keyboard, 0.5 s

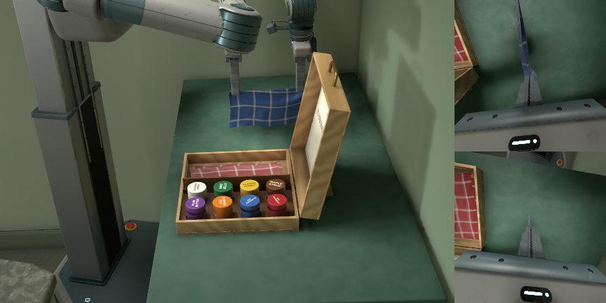R -18 810 1668, 0 100 0, 1 0 100, 2. L 179 810 1665, 1 100 8, 1 -8 100, 2. Base. Camera 1751, -3 52 85, 100 5 0

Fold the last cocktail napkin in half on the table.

R> a54 f2 w13 x1 L> a54 f1 w13 i2 x1
